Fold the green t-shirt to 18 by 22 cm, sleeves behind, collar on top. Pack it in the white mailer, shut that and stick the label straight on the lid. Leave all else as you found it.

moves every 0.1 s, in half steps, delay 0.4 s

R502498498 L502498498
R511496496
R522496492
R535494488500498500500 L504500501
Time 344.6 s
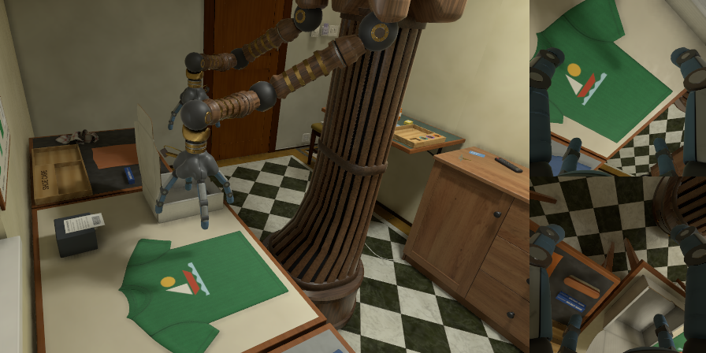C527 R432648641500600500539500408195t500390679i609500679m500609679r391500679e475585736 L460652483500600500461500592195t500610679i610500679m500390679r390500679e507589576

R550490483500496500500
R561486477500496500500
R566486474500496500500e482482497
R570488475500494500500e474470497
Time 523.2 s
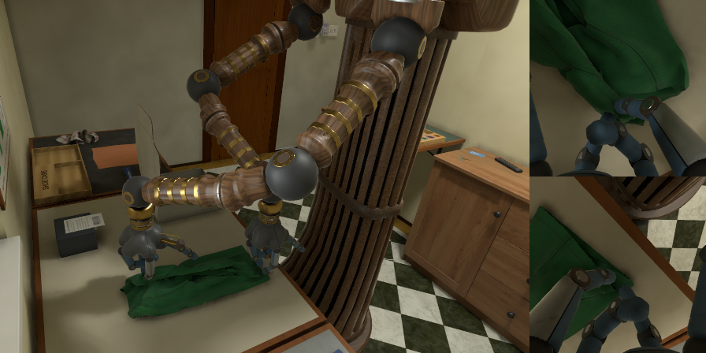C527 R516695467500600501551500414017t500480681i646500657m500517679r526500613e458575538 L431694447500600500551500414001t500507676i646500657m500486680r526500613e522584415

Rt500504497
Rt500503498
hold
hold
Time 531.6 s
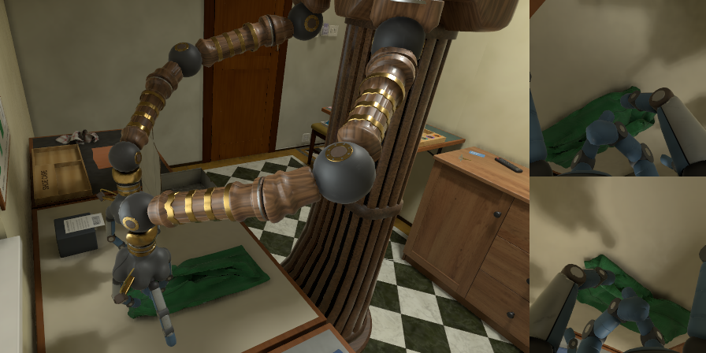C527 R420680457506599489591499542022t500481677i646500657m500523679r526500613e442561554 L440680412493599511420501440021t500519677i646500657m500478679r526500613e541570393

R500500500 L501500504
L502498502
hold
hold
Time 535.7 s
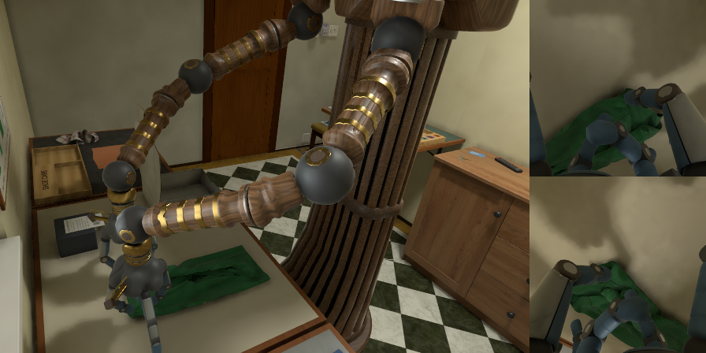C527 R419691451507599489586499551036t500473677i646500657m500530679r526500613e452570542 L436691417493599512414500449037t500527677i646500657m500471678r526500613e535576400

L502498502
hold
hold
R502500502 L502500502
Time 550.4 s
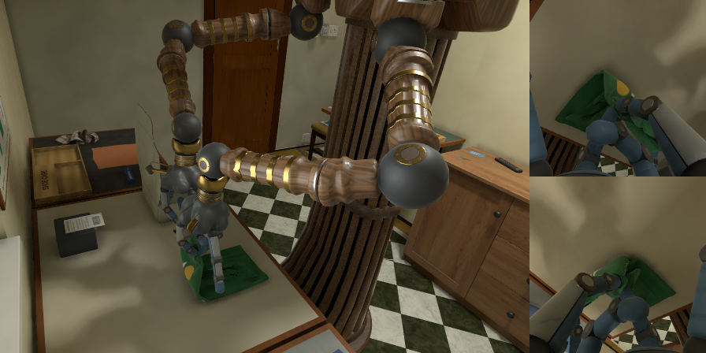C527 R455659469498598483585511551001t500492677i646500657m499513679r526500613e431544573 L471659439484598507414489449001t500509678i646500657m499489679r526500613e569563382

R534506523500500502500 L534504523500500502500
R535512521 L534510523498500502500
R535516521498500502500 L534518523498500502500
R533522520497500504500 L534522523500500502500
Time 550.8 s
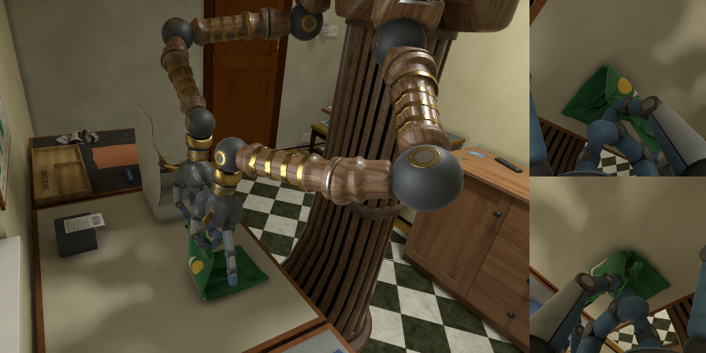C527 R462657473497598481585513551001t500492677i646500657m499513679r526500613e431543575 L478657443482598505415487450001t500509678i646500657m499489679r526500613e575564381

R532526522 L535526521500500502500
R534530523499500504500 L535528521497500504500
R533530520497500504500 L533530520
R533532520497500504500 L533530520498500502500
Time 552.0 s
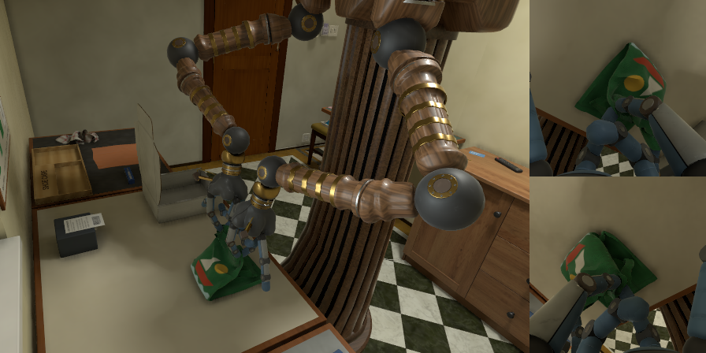C527 R483674486490597478584520550001t500492677i646500657m499513679r526500613e435561577 L499674455476597502416481450001t500509678i646500657m499489679r526500613e590577387

R527530517500500502500 L527530517498500502500
R525530517499502504500 L525530517498500502500e517524516
R524528515 L524526515498500502500
R520524514500500502500 L522524512
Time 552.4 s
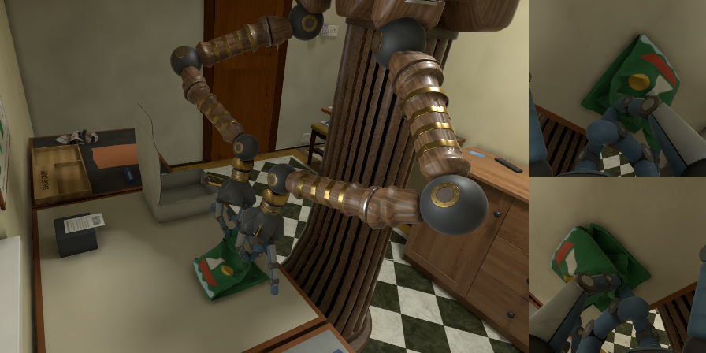C527 R489681489489597477584522550001t500492677i646500657m499513679r526500613e438567576 L506681459475597501416479451001t500509678i646500657m499489679r526500613e594581389

R516520511 L516520511498500502500
R513516509500500502500 L512516510
R511512508 L511512508
R509508508 L509508506
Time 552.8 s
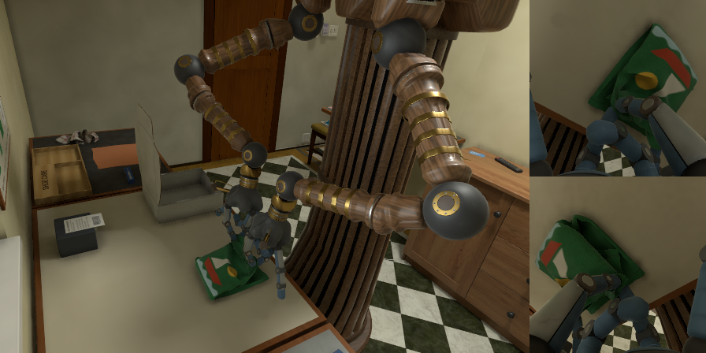C527 R494688492487596477584523550001t500492677i646500657m499513679r526500613e440574576 L511687462474596499416477451001t500509678i646500657m499489679r526500613e598585392

R505504505 L506504503
hold
hold
L502498502
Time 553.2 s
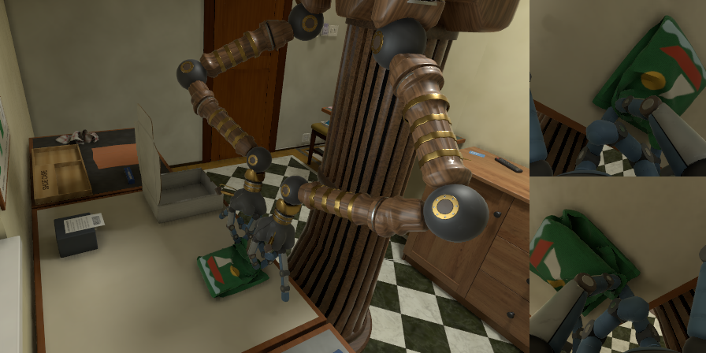C527 R496691493486596477583524550001t500492677i646500657m499513679r526500613e442576576 L513691463473596499416476451001t500509678i646500657m499489679r526500613e599587393

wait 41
Lt500511503m501494501
hold
Lt500511502
Lt500511502m500494501
Lt500511501m500494500
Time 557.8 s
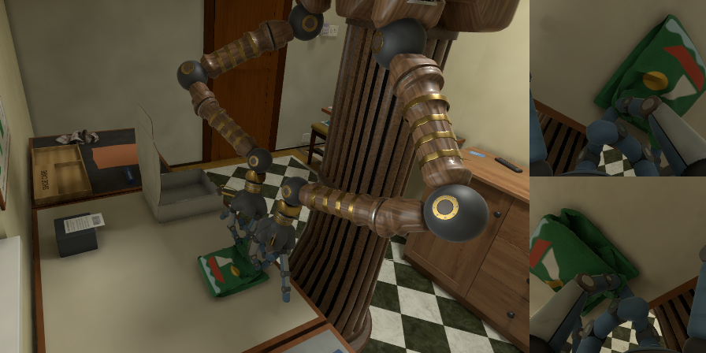C527 R497692494486596477583524550001t500492677i646500657m499513679r526500613e442577576 L514691463473596499416476451001t500509678i646500657m499489679r526500613e599587393

Lt500509501m500494500
Lt500504499m500494500
Lt500499498m500494500
Lt500497497
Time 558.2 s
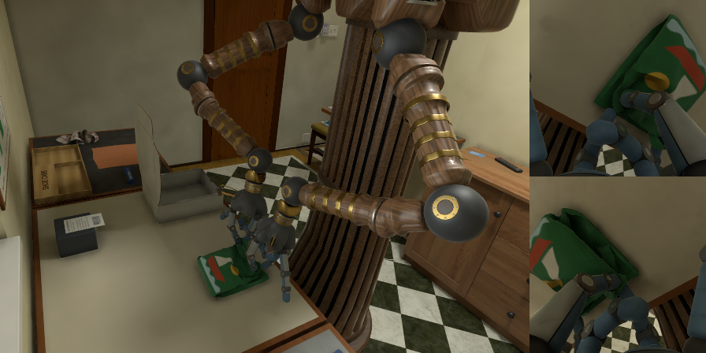C527 R497692494486596477583524550001t500492677i646500657m499513679r526500613e442577576 L514691463473596498416476451021t500523681i646500657m500482679r526500613e599587393

Lt500496497m500497500
Lt500497497
Lt500498498
hold
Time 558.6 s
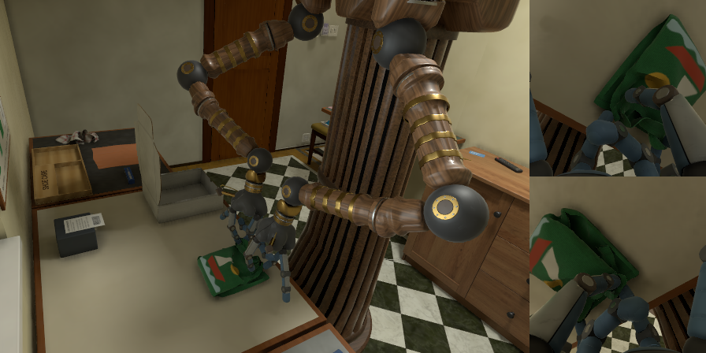C527 R497692494486596477583524550001t500492677i646500657m499513679r526500613e442576576 L514691463473596498416476451033t500528680i646500657m500475679r526500613e599587393

Rt500489503m501506501
hold
Rt500489502
Rt500489502m500506501
Rt500489501m500506500
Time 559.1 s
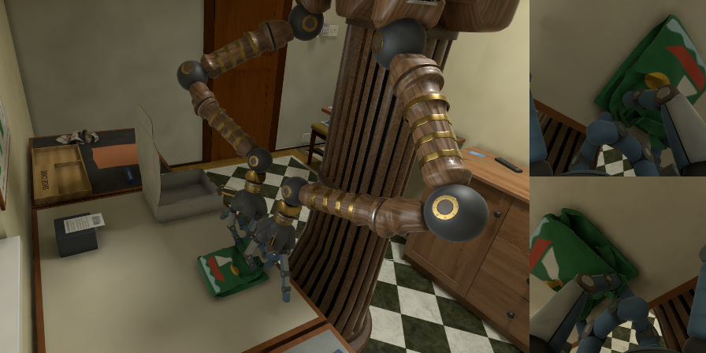C527 R497692494486596477583524550001t500492678i646500657m499513679r526500613e442576576 L514691463473596498416476451031t500524676i646500657m500473679r526500613e599587393

Rt500490501m500506500
Rt500496499m500506500
Rt500501498m500505500
Rt500503497
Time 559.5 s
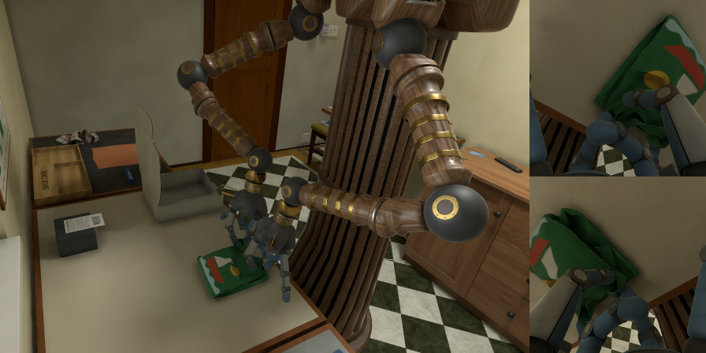C527 R497692494486596477583524550022t500478681i646500657m500519680r526500613e442576576 L514691463473596498416476451031t500524676i646500657m500473679r526500613e599587393

Rt500504497
Rt500503497
hold
hold
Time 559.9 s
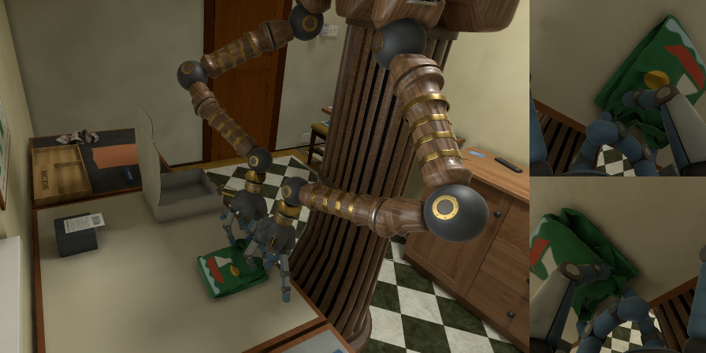C527 R497692494486596477583524550034t500472680i646500657m500526679r526500613e442576576 L514691463473596498416476451031t500524676i646500657m500473679r526500613e599587393

hold
hold
R500500502t500500501
hold
hold
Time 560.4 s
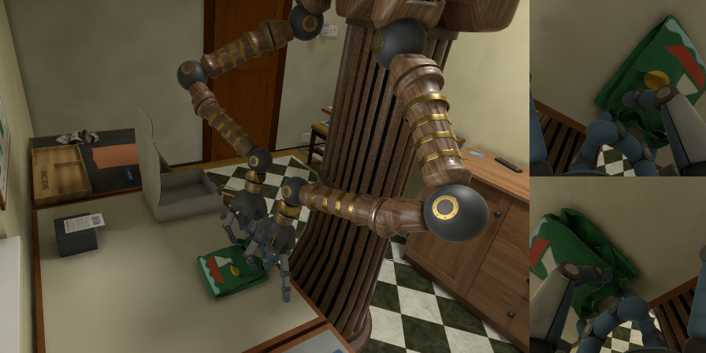C527 R497692494486596477583524550031t500476677i646500657m500527679r526500613e442576576 L514691463473596498416476451031t500524676i646500657m500473679r526500613e599587393

R502500502
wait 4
R502500502500500498500 L502500502500500498500
R503500505501500496500 L503502505501500496500
R505500505503500494500 L505502505503500494500
R507502505503500494500 L507502505503498494500
R509502508505500493500 L511502506505498493500
R512502510506500489500 L515502509506500491500e492496499
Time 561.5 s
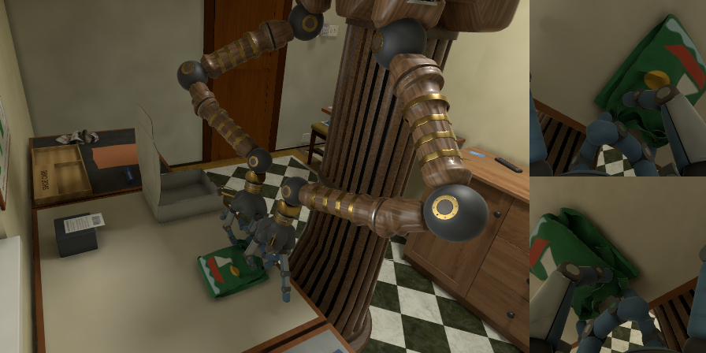C527 R497692494487597478584523550031t500476677i646500657m500527679r526500613e442576576 L514692464474597499416477451031t500524676i646500657m500473679r526500613e598587393

R516502511507500487500 L516502511506500489500e488496498
R522500514509500487500 L521502516509500485500e485496495
R531498520509500485500e497492493 L531500518509500485500e489494494
R524498515 L524498515506500491500e494494497
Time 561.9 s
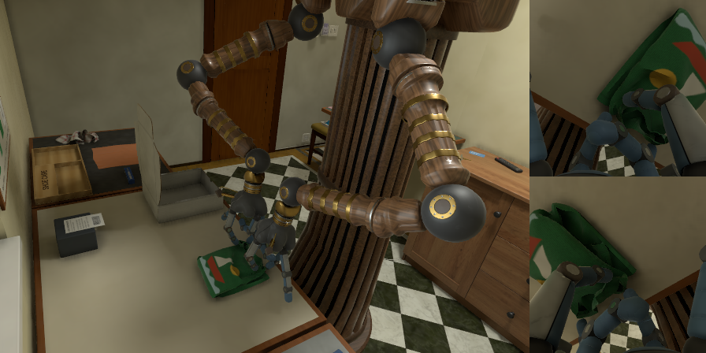C527 R499693495492598481585517551031t500476677i646500657m500527679r526500613e441575576 L516693465479598502415483449031t500524676i646500657m500473679r526500613e597586393

R509498506
hold
hold
R505498505500500498500 L505498505500500498500
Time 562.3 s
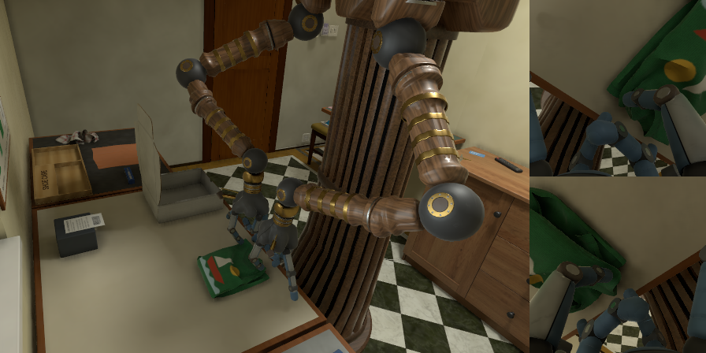C527 R504693498501599487586506551031t500476677i646500657m500527679r526500613e441574575 L522693468489599508414494449031t500524676i646500657m500473679r526500613e596585392

R511498508503500496500 L513498509503500496500
R516498511503500493500 L516498511503500493500
R518496512506500491500 L517496509504500491500
R512492512505504493500 L513490507503496493500
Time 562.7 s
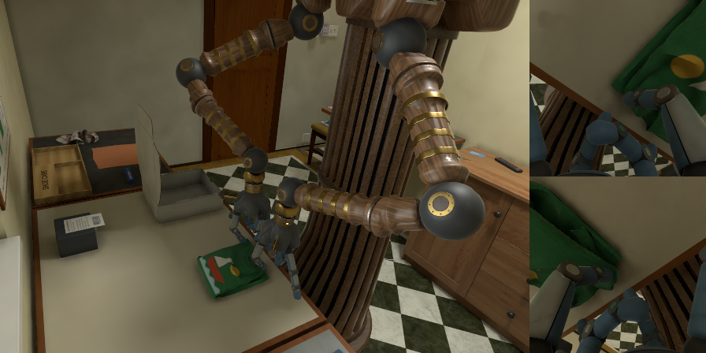C527 R505693498502599487586505551031t500476677i646500657m500527679r526500613e441574575 L522693468490599508414495449031t500524676i646500657m500473679r526500613e595585392

R502486513505508495500 L508482501501492492500
R493466515505514497500 L506462491499486494500e511490496
R486446518506518499500 L507444483497482495500e522484492
R484442517506520501500 L508442481497480495500e524482490
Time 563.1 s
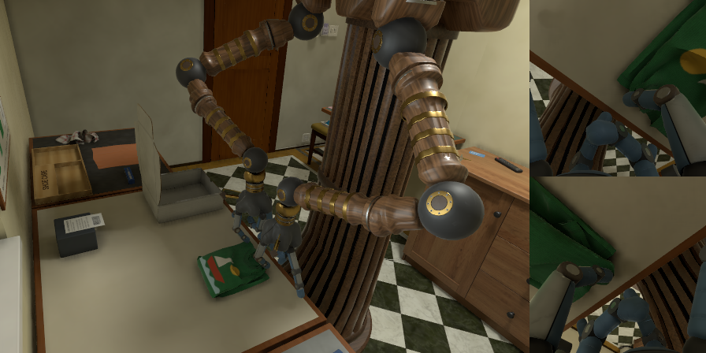C527 R508692500507599490586499551031t500476677i646500657m500527679r526500613e441574575 L525693470495599511414501448031t500524676i646500657m500473679r526500613e595584391

R487446514504520501500 L506448481497480495500e520484494
R484454509504520501500 L501456482498480498500e521488496
R482464507502520500500 L497464483498480500500
R480468506502522500500 L495468483498478498500
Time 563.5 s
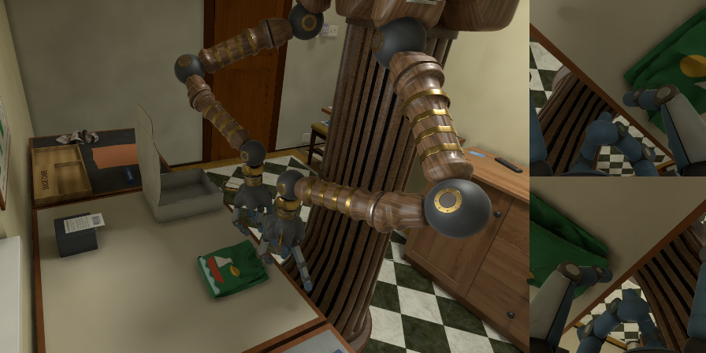C527 R506684503508599493591496540031t500476677i646500657m500527679r526500613e438570580 L527683467498599510421504439031t500524676i646500657m500473679r526500613e599581390

R479468504502522500500 L491468482498478498500
R477470504502520500500 L491470482498480500500
R477472504502520500500 L489472482498480500500
R477472502502520502500 L487474481498480500500e509506506
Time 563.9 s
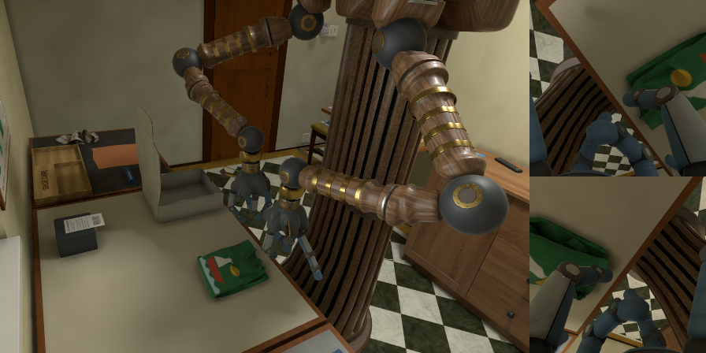C527 R502674505506600494597495525031t500476677i646500657m500527679r526500613e436567585 L527674463498600508432505427031t500524676i646500657m500473679r526500613e604579389

R478476500502522502500 L487476483498480500500e506510509
R480478500502522500500 L489478484496478499500
R482480501502520500500 L488480486498478500500
R484484499502520500500 L488482490498480498500
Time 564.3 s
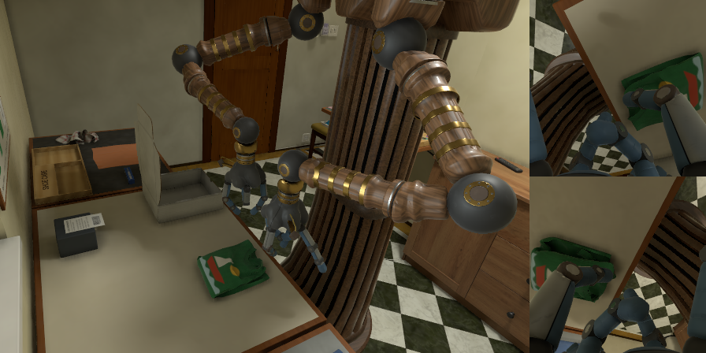C527 R497668505505600494600495509031t500476677i646500657m500527679r526500613e435565589 L524668458498600507445505417031t500524676i646500657m500473679r526500613e607579390

R486486499502522500500 L489486492498480498500
R488490500500522502500 L493490495498478500500
R490490498500520502500 L495490493498478500500
R492490499502520500500 L495490495498480500500
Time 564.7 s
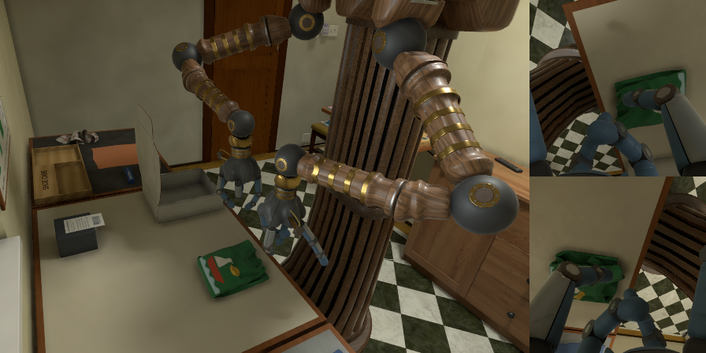C527 R492663505504600495600496492031t500476677i646500657m500527679r526500613e434564592 L522663454497600506459504409031t500524676i646500657m500473679r526500613e608580391

R490492498502520498500 L495490495500480500500
R490494500500520500500 L495492495500480498500e503520515
R492492500500522500500 L494492497498480498500
R494492499500522500500 L494494499498478500500
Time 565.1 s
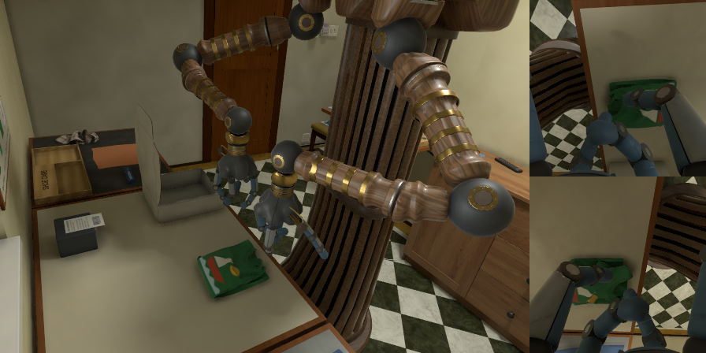C527 R489661504502600495597497476031t500476677i646500657m500527679r526500613e435566593 L520661452497600504475503403031t500524676i646500657m500473679r526500613e609583393

R494494499502520500500 L494494497500478500500
R494494501502520500500 L497494495500480498500
R494494499500520500500 L496494497498480498500
R496496499500520500500 L498496502498482500500
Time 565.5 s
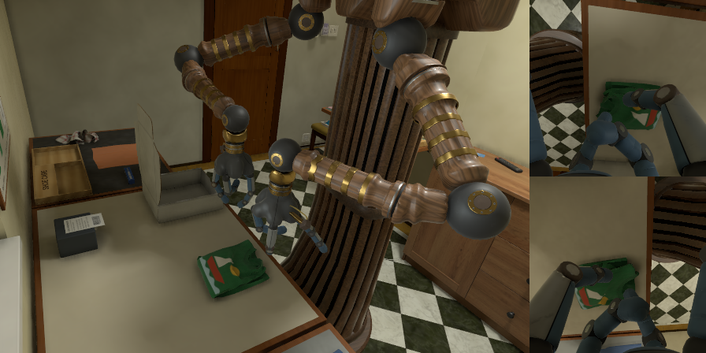C527 R487659503503600496592496460031t500476677i646500657m500527679r526500613e436568595 L518659450498600504490503401031t500524676i646500657m500473679r526500613e610587396

R498498502500516500500e502504500 L498496502500484500500
R497498504500514500500 L500496502500486500500
R500498502500512500500 L500498502498488500500
R500498502500508500500 L500500502498492500500
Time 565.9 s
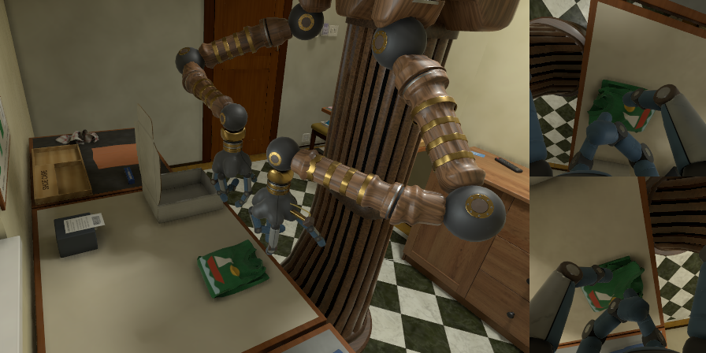C527 R485658503502600497584496447031t500476677i646500657m500527679r526500613e437570596 L517659449498600503507503400031t500524676i646500657m500473679r526500613e610590398

R500498502500506500500 L500498502500494500500
hold
L502498502
hold
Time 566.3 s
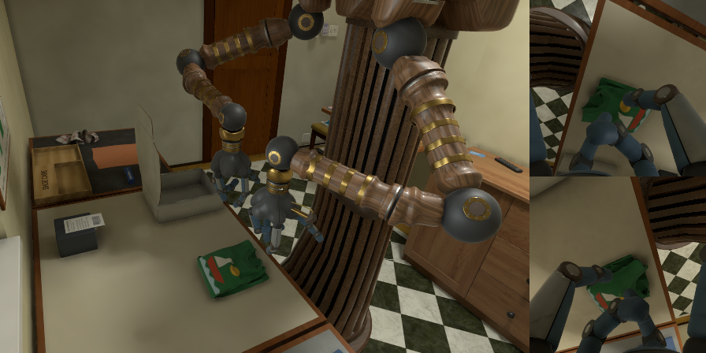C527 R485658503502600497578496438031t500476677i646500657m500527679r526500613e437571597 L517658449498600503517503401031t500524676i646500657m500473679r526500613e611592400

hold
R500500502500496500500 L500500502500504500500
R500500500500492500500 L498500502500508500500
R498500498500488500500 L496500501500512500500
R496502497500484502500 L496500501498516500500
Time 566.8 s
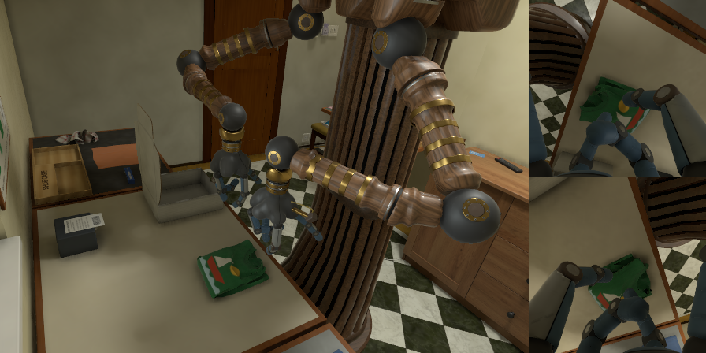C527 R485658503502600497577496437031t500476677i646500657m500527679r526500613e437571597 L517658449498600503519503402031t500524676i646500657m500473679r526500613e611592400

R494504497500480502500 L493504503498520502500e484494489
R495508495500476500500 L489506502500524502500
R495510493500474500500 L489510502500526500500
R495512493498474502500 L489514502500526500500
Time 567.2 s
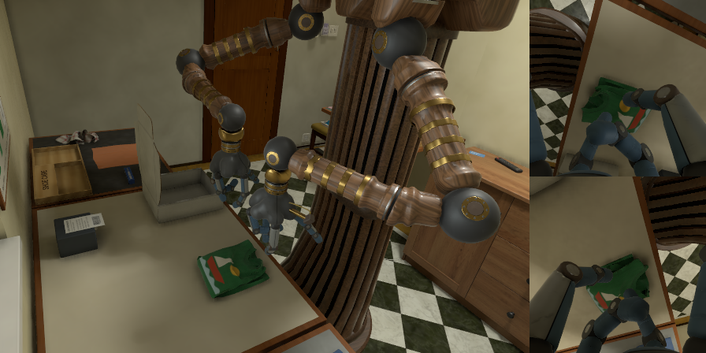C527 R484659502502600497583497444031t500476677i646500657m500527679r526500613e437569595 L516659449499600503510503401031t500524676i646500657m500473679r526500613e609590398

R495516493498472502500 L489516502500526502500
R496520491500472500500 L489518502500528502500
R496522491500474500500 L489520502500528502500
R496524491498474502500e497490481 L489522502500526502500e479494494
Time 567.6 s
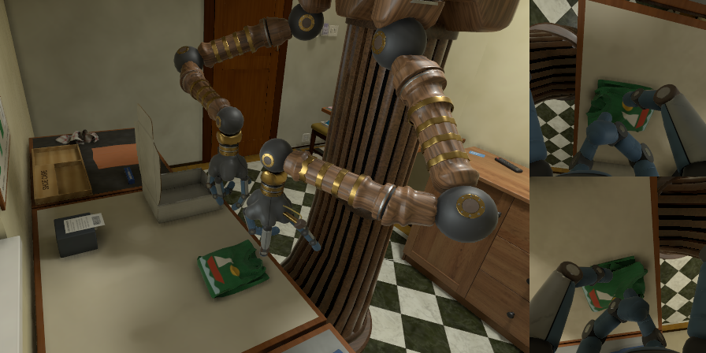C527 R483661500502600497592497461031t500476677i646500657m500527679r526500613e436567592 L513661449499600503490503400031t500524676i646500657m500473679r526500613e604588395

R496524491498474502500 L489526504500526502500
R496526489498474502500 L489528504500526500500
R496530491500474502500 L489528502500526500500
R498532489500474500500 L487530502500526502500
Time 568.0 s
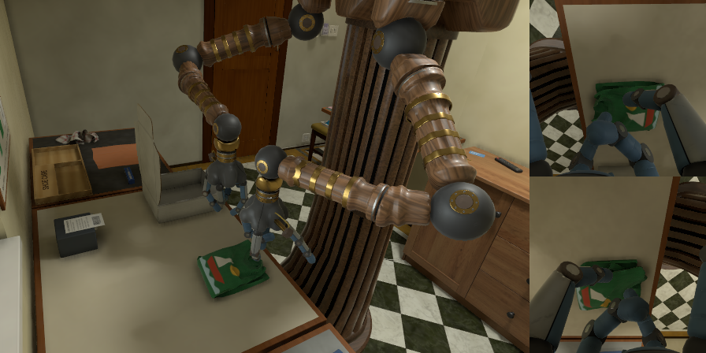C527 R481666497502600497598498481031t500476677i646500657m500527679r526500613e435565588 L510666449498600503470502405031t500524676i646500657m500473679r526500613e600585392

R496532489498474500500 L489532502500526502500
R496532489498474502500 L489534504500526502500
R498534489500474502500 L489534504498526502500
R498536489500474502500 L489534506500526502500
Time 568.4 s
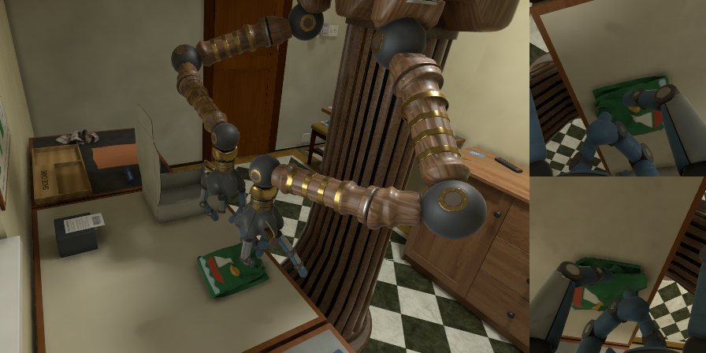C527 R480673495502600498600498501031t500476677i646500657m500527679r526500613e436565583 L507673449499600503451502413031t500524676i646500657m500473679r526500613e594583391

R498536489498474502500 L489536504500526502500e473502501
R498538489498474500500 L487538502500526502500e473504503
R498540487498474500500 L487540504500526502500e469502502
R498544487500476502500 L489544504500526502500e467504504
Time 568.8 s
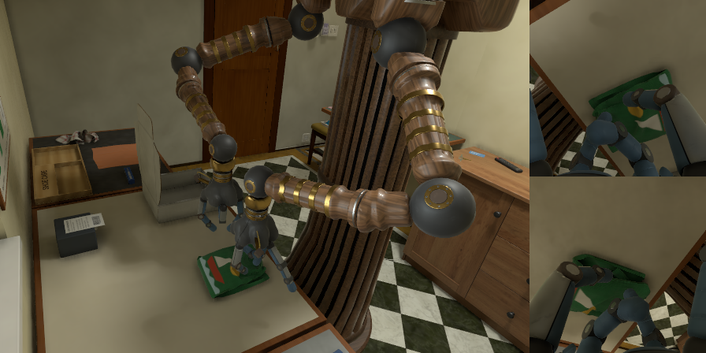C527 R479681491502600498598499522031t500476677i646500657m500527679r526500613e437566578 L505681449499600503434501425031t500524676i646500657m500473679r526500613e588582390

R498544489500478502500 L491544504498522502500e470508507
R500540490498482502500 L493540503500516502500
R499530494498488502500 L495530505500512500500
R502522498498492500500 L497520504500510500500
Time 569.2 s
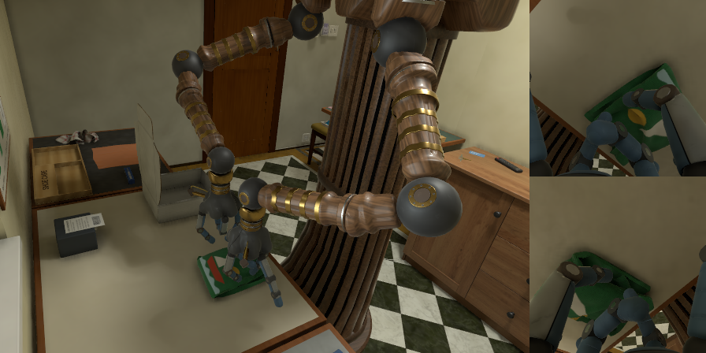C527 R479691488502600498591499541031t500476677i646500657m500527679r526500613e439569572 L502691449499600503420501440031t500524676i646500657m500473679r526500613e581583390

R502510500500496500500 L497508504
R500502502
hold
hold
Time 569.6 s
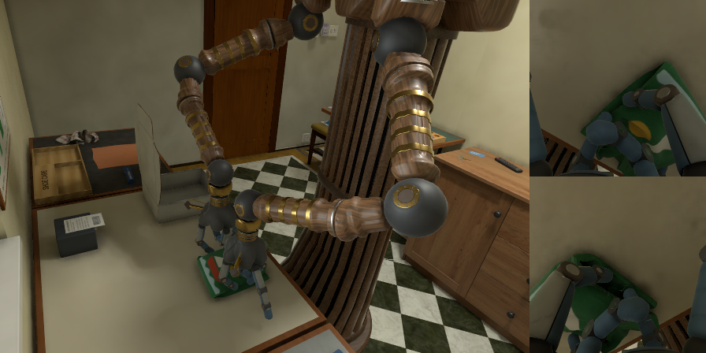C527 R479698486502600497586500551031t500476677i646500657m500527679r526500613e441572569 L500698450499600503414501449031t500524676i646500657m500473679r526500613e577584391

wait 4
L502500502
R502502502 L502502502
hold
R502502502 L500502502
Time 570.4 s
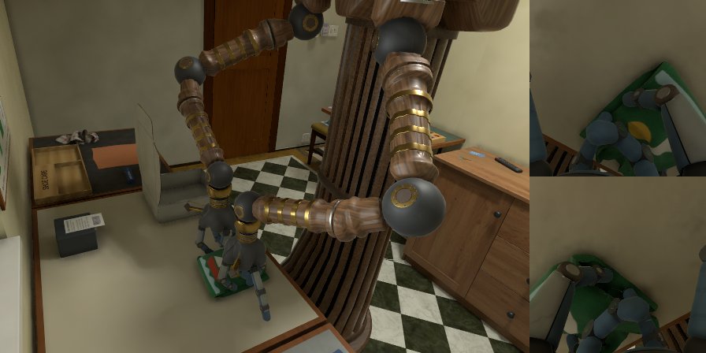C527 R478699486502600498586500551031t500476677i646500657m500527679r526500613e442572568 L500699450499600503414500449031t500524676i646500657m500473679r526500613e577584391

R500504502
hold
Rm500501500
hold
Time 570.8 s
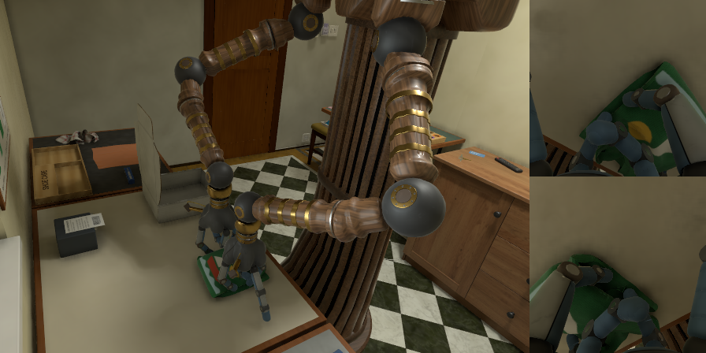C527 R478699486502600498586500551031t500476677i646500657m500527679r526500613e442572568 L500699450499600503414500449031t500524676i646500657m500473679r526500613e577585391

R502502502 L502500502
R506502503 L506500503
R509502506 L509500506
R513502509 L511500508
R516502511 L514500511
R518502514 L518500514
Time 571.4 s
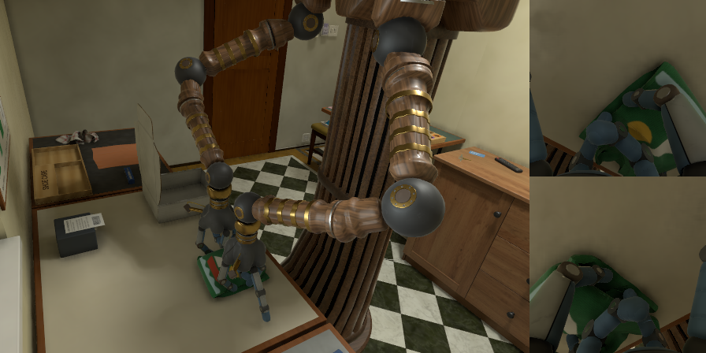C527 R479699486502600498586499551030t500476677i646500657m500526678r526500613e442572568 L500699450499600503414501449031t500524676i646500657m500474679r526500613e577585391

R520502514 L520500514
R524502515 L520502514
R524502515 L522502514
R522504514 L522500514
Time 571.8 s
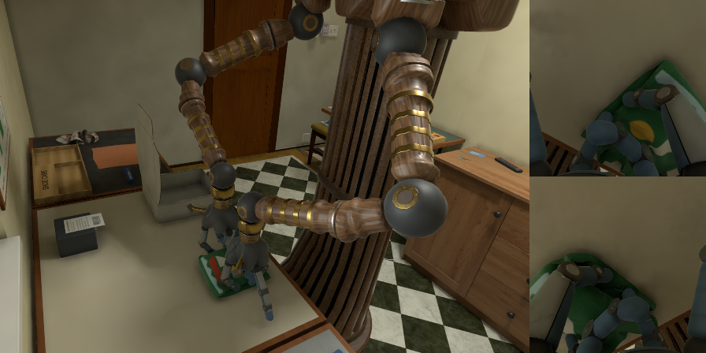C527 R481700488502600497586500551028t500476677i646500657m500524677r526500613e442573569 L503699452499600503414501449030t500524676i646500657m500475678r526500613e579585391

R523504517 L520500514
R523502517 L520502514
R524504515 L522502514
R524504515 L522502514
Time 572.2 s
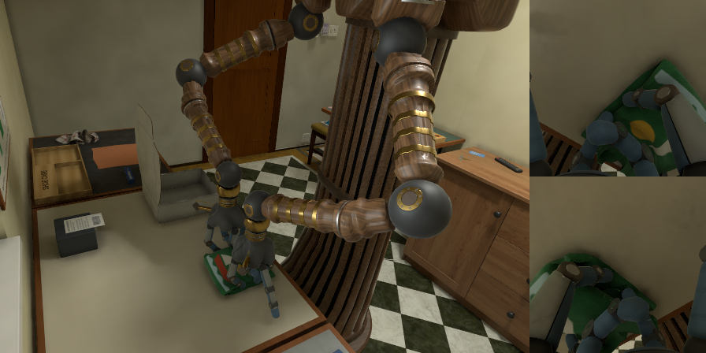C527 R486700490502600497586500551027t500476677i646500657m500523677r526500613e442574570 L508700454499600503414500449029t500524676i646500657m500476678r526500613e581585392

R524502515 L520502514
R524504515 L520502514
R523504517 L522502514
R523502517 L522502514t500500501
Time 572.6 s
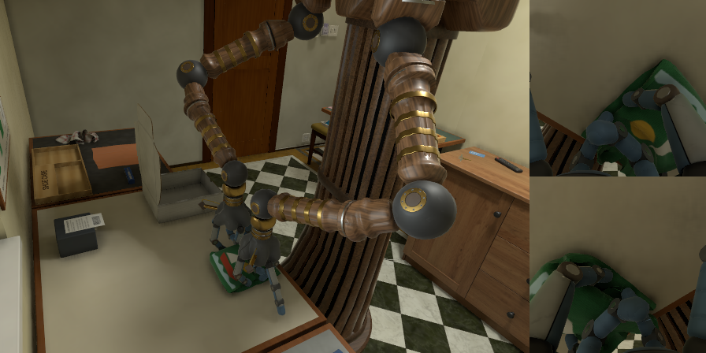C527 R491700493502600497586500551026t500476677i646500657m500522676r526500613e443576571 L512700457498600503414500449028t500524676i646500657m500476678r526500613e583586392

R524504515 L522502514
R524504515 L522502514
R523504517 L520502514
R523504517 L520504514
